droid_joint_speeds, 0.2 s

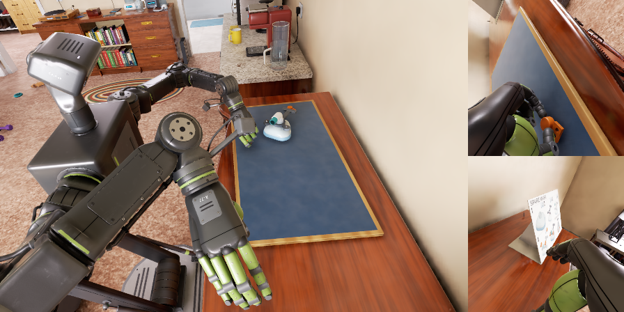R joints 149 59 -119 117 -107 115 -58, 424 -389 1217, 35 -14 -93, 15 -97 20, 96, tips 15 -12 123, 21 106 124, 4 106 125, -13 107 122, -28 104 102. L joints 79 65 -74 115 92 -59 -46, 461 207 980, 37 11 -92, -7 99 9, 8, tips 18 -30 107, 18 -62 108, 6 -44 67, -9 -40 60, -21 -41 54. Torso joints 410. Base. Camera 422 -602 1619, -2 75 -66, 100 -4 -9

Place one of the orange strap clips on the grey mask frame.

[0.00, 0.00, 0.00, 0.00, 0.00, 0.00, 0.00, 0.00, 0.000, 0.000, 0.000, 0.000, 0.000, 0.000, 0.000, 0.000, 0.000, 0.000, 0.000, 0.000, 0.000, 0.000, 0.000, 0.27, -0.05, 0.19, -0.06, 0.18, -0.32, 0.33, 0.96, 0.000, 0.000, 0.000, 0.000, 0.000, 0.000, 0.000, 0.000, 0.000, 0.000, 0.000, 0.000, 0.000, 0.000, 0.000, 0.000, 0.000, 0.000, 0.00]
